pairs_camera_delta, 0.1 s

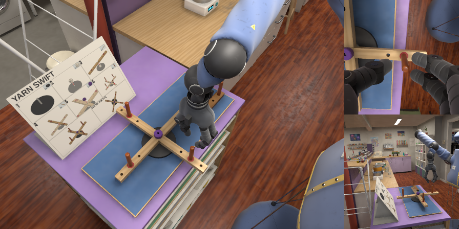R 73 70 834, 2 59 81, 79 49 -38, 29, tips 0 -27 177, 15 25 178, -15 25 179. Camera 908, 0 -59 -81

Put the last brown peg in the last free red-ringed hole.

position x=+19 y=-34 z=+29 rotation rx=+0.0 ry=+0.1 rz=-0.1 grip=+1 thumb thumb_x=+0 thumb_y=+0 thumb_z=+0 index index_x=+0 index_y=+0 index_z=+0 middle middle_x=+0 middle_y=+1 middle_z=+0
